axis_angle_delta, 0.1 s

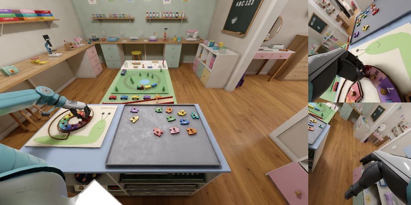R 311 -480 352, 0 0 -100, 100 0 0, 96, tips 15 -12 123, 21 106 124, 4 106 125. L 336 632 40, -1 0 -100, -86 51 1, 4, tips 15 -36 124, 24 -54 125, 6 -56 125. Base. Head 29 41. Camera 176 42 529, 66 37 -65, 49 -87 0

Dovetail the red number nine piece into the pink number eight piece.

right position: 0.0 0.0 0.0
left position: -0.1 0.1 -0.4; rotation: -0.82 -0.58 -0.02 1.3; gripper: 0.0; thumb: 0.0 -0.4 -0.1; index: -0.1 0.2 -0.1; middle: 0.0 0.2 -0.1
base: 0.0 0.0 0.0
